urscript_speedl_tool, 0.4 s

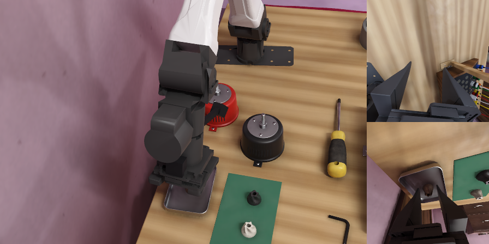R -59 691 471, -13 95 -28, 94 3 -35, 40. L 699 587 557, 4 91 -40, -61 -30 -73, 75. Camera 709, -8 74 67, 99 11 0

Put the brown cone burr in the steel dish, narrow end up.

speedl(in_tool([-0.015, -0.002, -0.064, 0.00, -0.03, 0.00]), a=5) # right
rq_move(79) # right
speedl(in_tool([0.000, 0.000, 0.000, 0.00, 0.00, 0.00]), a=5) # left
rq_move(0) # left
